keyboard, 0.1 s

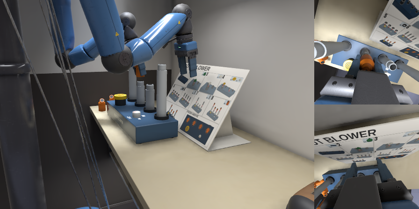R 127 93 930, 16 98 13, 44 5 -90, 60. L -76 104 1039, 23 96 14, 57 -1 -82, 37. Base. Camera 330, 0 24 97, 100 -1 0

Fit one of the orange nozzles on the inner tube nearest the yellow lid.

L> f2 x6
